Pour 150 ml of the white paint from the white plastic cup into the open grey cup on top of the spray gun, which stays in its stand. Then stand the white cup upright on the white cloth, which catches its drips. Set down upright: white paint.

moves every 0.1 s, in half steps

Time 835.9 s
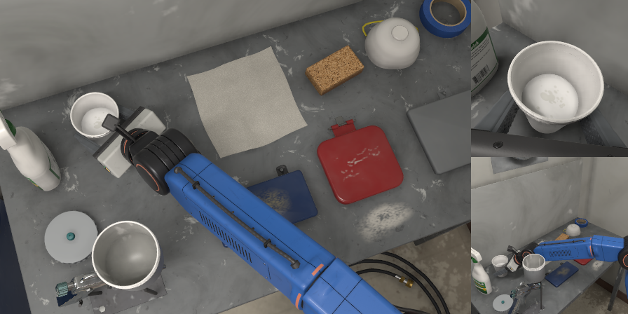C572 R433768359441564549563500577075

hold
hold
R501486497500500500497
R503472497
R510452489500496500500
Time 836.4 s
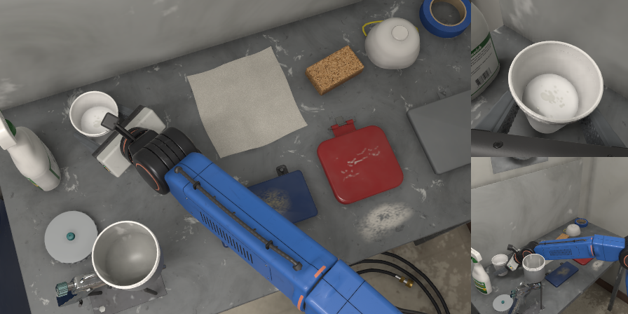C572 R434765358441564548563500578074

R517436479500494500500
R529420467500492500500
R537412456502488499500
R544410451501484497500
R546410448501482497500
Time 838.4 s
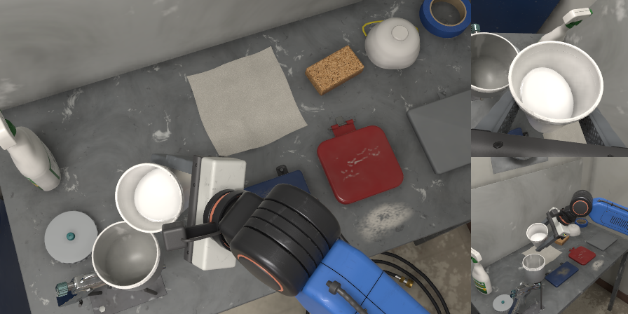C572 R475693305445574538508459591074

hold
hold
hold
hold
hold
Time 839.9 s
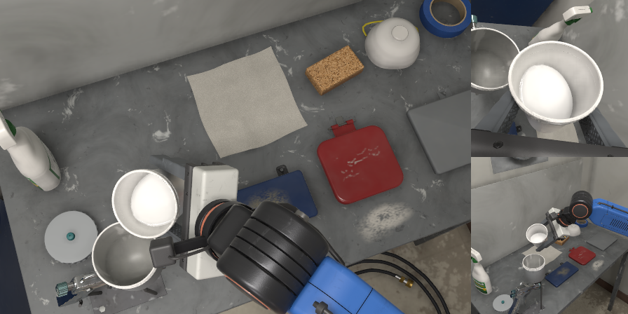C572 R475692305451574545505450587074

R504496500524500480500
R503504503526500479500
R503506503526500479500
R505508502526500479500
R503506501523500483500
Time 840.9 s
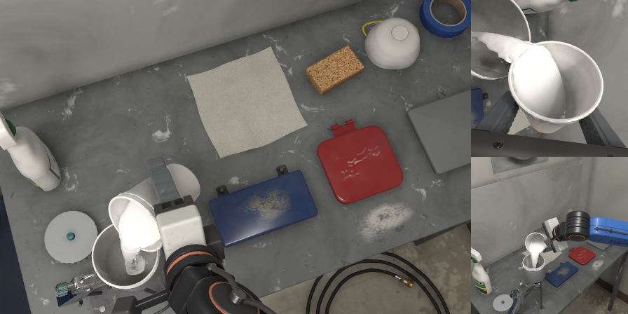C572 R476694306472564572486423563074

R501490497510500493500
R501488497509500491500
R499488498509500491500
R501486497510500493500
R501486497510500493500
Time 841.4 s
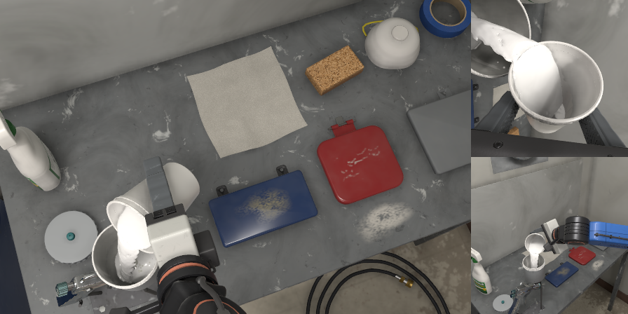C572 R476692306476559577480419555074

R501486497510500493500
R501486497510500493500
R501488497510500493500
R498490496508500494500
R498492496506500495500
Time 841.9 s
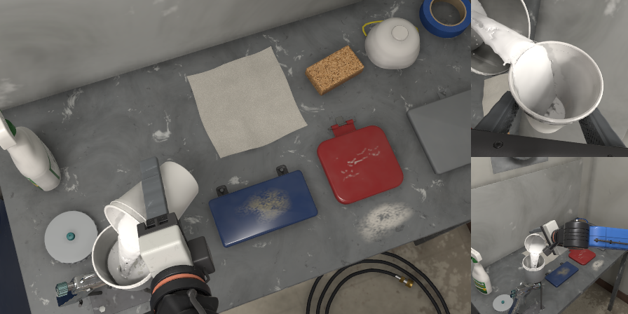C572 R476690306480553582475416548074

R501492497
hold
hold
hold
hold
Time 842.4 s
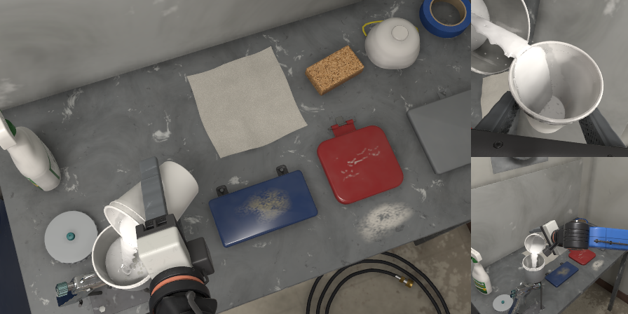C572 R476690306480553583474416547074

hold
hold
hold
hold
hold
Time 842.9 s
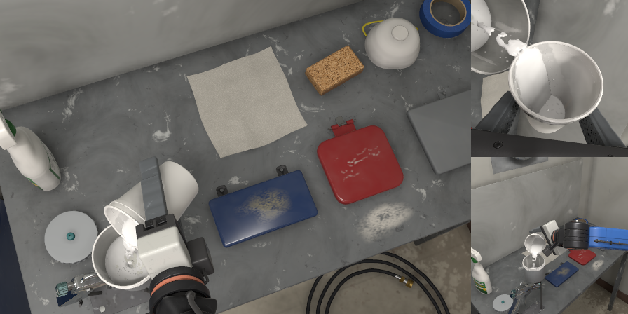C572 R476690306480553583474416547074

R499496498500500500497
hold
R501500497496500502500
R502506499492500506500
R502510499485500511500
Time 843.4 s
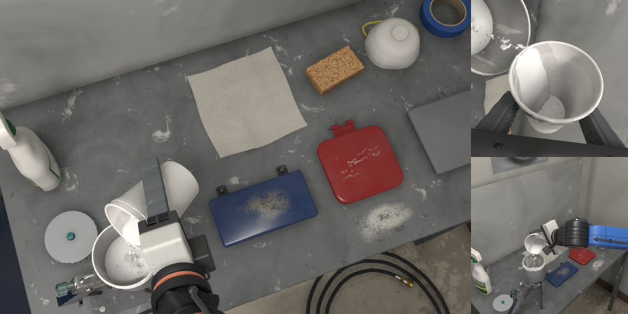C572 R476691306479556580477417551073

R501516497479500516500
R501516497476500520500
R500512496476500520500
R500504496476500520500
R498496496476500520500
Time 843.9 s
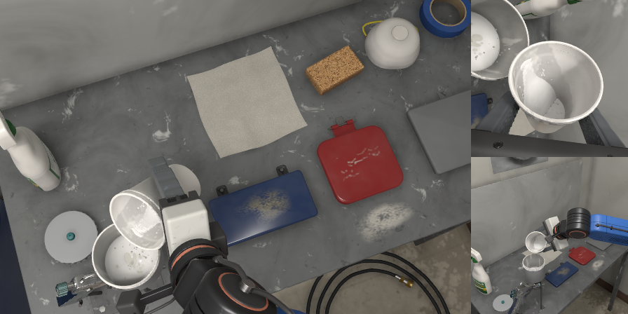C572 R476695306468567566491428569073

R497490495476500520500
R497486495476500520500
R497486493475500518500
R497486493475500518500
R497488493478498519500
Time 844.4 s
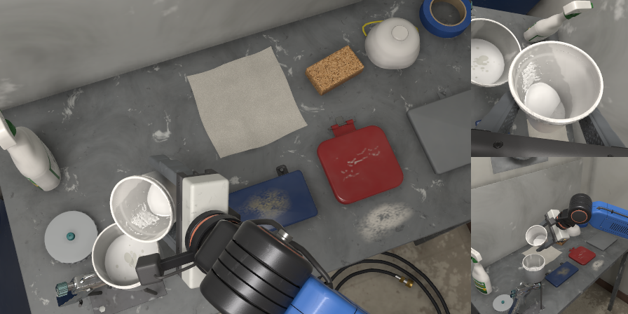C572 R475692305455574549502446584073

R497494493478500519500
R497498495480500518500
R498498496484500514500
R500496496491500509500
hold
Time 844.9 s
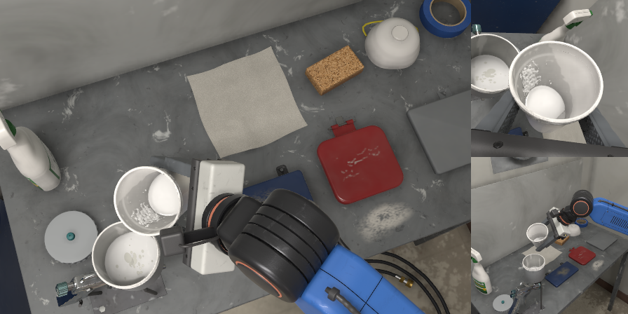C572 R475692304445574539508459591073

R501496497498500501500
hold
R499498498
hold
hold
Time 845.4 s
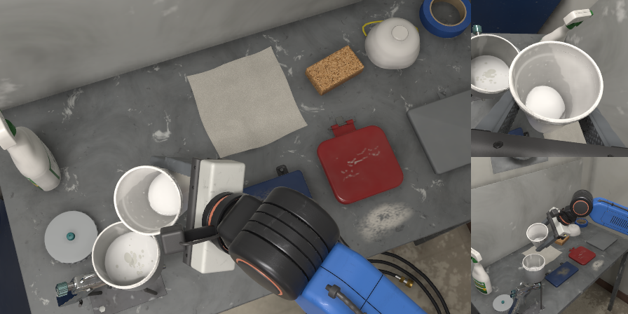C572 R474693304445575538508460591073

hold
hold
hold
hold
hold
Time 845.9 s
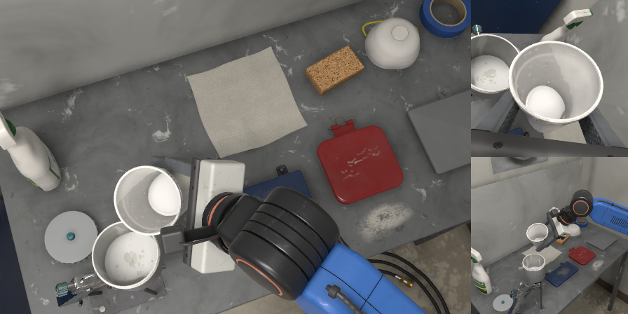C572 R474693304445575538508459591073

hold
hold
hold
hold
hold
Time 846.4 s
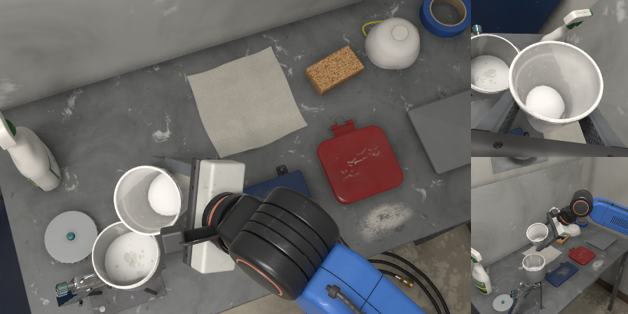C572 R474693304445575538508459591073

hold
R506502508498500501500
R513512523495500504500
R519530542489500509500
R526544556484502514500
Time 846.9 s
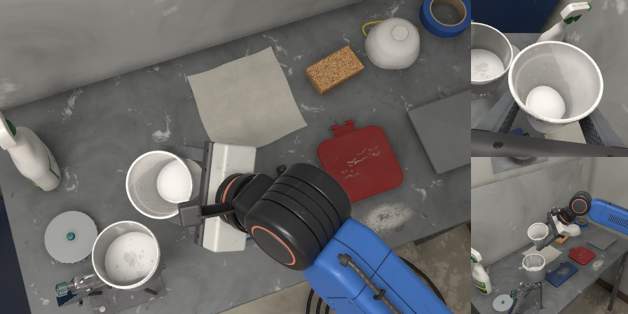C572 R477698311442574533510466593073

R529552568481502515500
R533558571479502516500
R533562573481502515500
R533562571483502515500
R533564571484502514500
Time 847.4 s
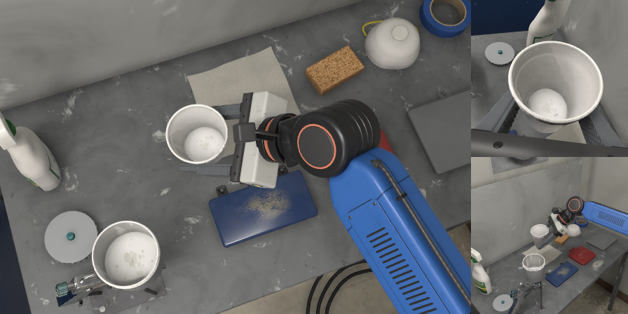C572 R486715331431569520515486598073

R533564571485502511500
R533566571489502509500
R532568569491502509500
R534568568492500506500
R534570568495500503500
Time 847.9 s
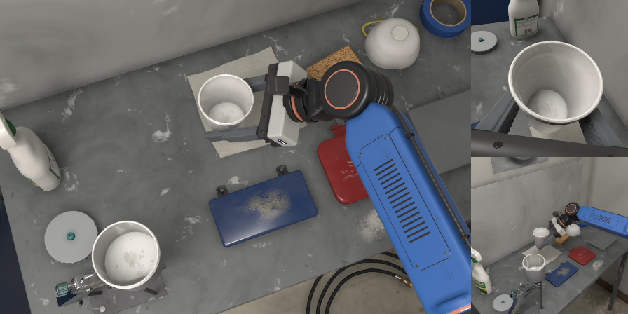C572 R495734351425565513516498599073

R533572566496502502500
R533572566499502503500
R532574565499500503500
R532576560
R527570549
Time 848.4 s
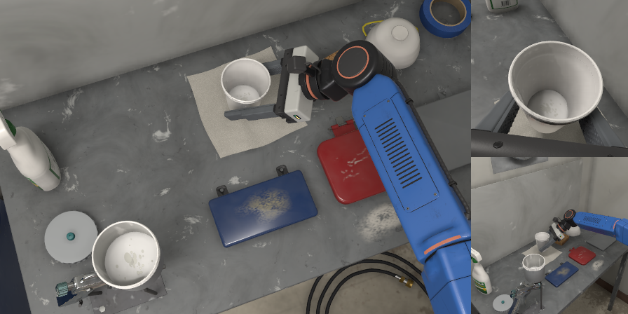C572 R504756369424564512516500599073

R519560537
R512550525
R507540515
R503526503
R502516499
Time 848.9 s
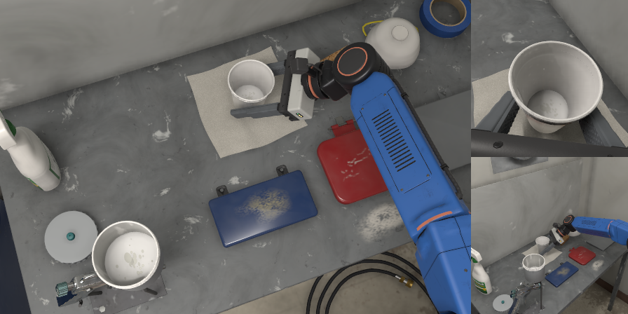C572 R506768374424564513516500599073

R499506498
hold
hold
R499496498
hold
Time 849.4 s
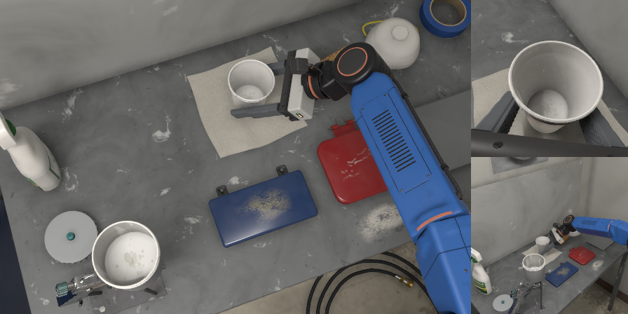C572 R506767374424564513516500599073

hold
hold
hold
R499496498500500500527
hold
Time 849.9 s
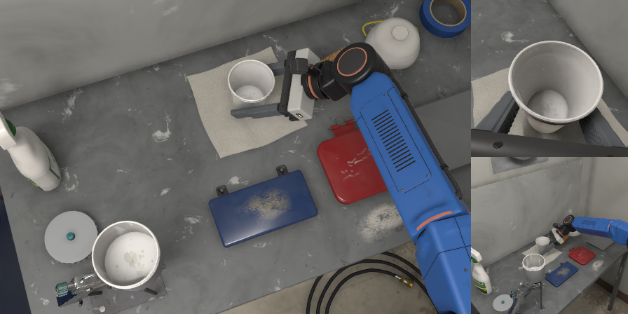C572 R506768374424564513516500599073

hold
hold
hold
hold
R503496497500500500528
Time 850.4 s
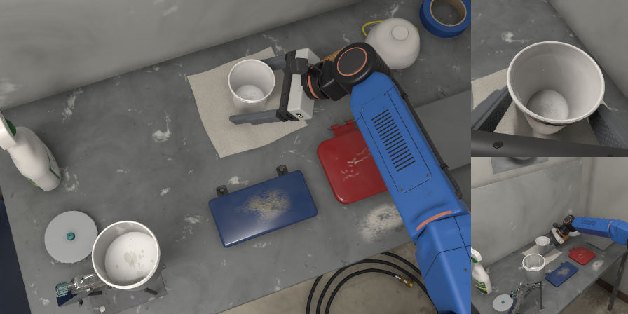C572 R506768374424564513516500599115

R515492495
R532482492
R554464488
R568446486
R575432485
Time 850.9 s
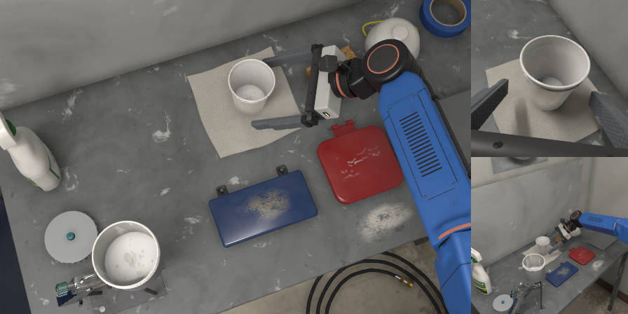C572 R519759372424564513516500599128

R571426487
R564422486
R552426489
R536444492
R519464493
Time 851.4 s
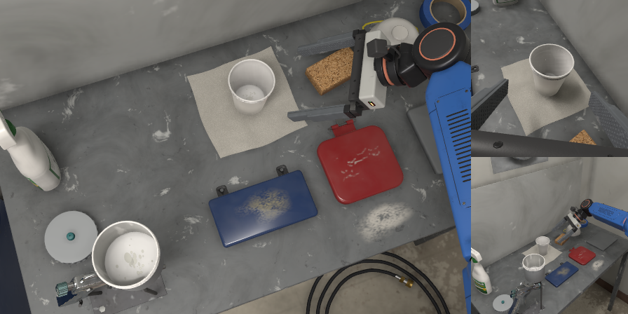C572 R534742370424564513516500599128

R507482497
hold
hold
hold
R498496496
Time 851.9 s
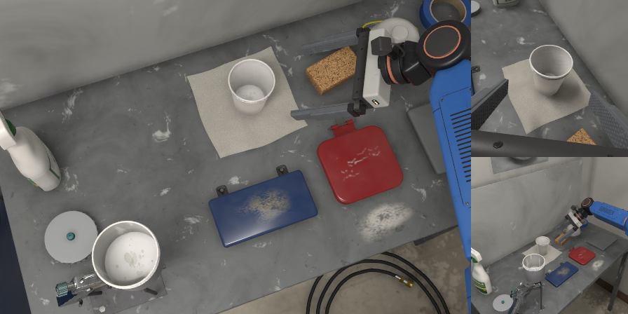C572 R535741370424564513516500599128

hold
hold
R497494497
hold
hold
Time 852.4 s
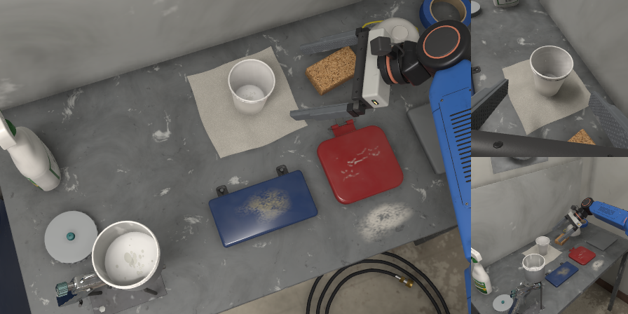C572 R534741370424564512516500599128

hold
hold
hold
hold
hold
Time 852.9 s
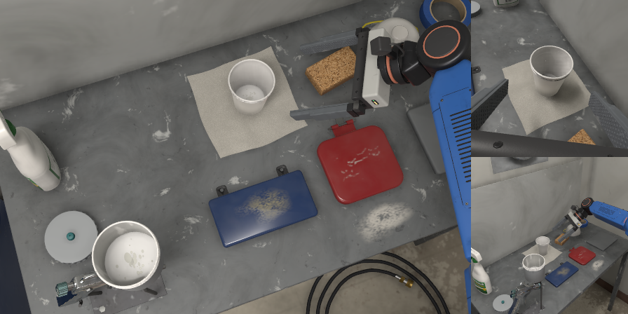C572 R534741370424564512516500599128

hold
hold
hold
hold
hold
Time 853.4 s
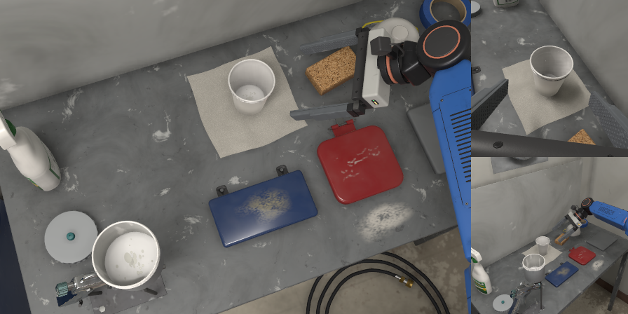C572 R534741370424564512516500599128

hold
hold
hold
hold
hold
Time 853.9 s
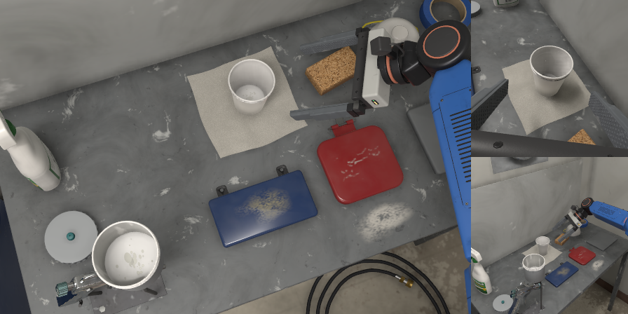C572 R534741370424564512516500599128

done
